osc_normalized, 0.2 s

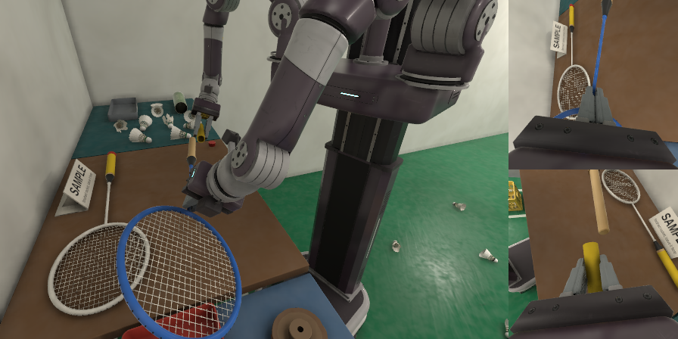R 246 -412 125, 56 43 -71, 81 -48 34, 26. L 498 -35 167, 12 -73 -67, -67 44 -60, 6. Base. Camera 691 355 490, -58 -64 -50, -74 67 2

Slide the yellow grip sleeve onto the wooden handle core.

[0.111, -0.066, 0.024, 0.013, -0.002, 0.005, 1.00, 0.000, 0.000, 0.000, 0.000, 0.000, 0.000, 0.99, 0.000, 0.000, 0.000]
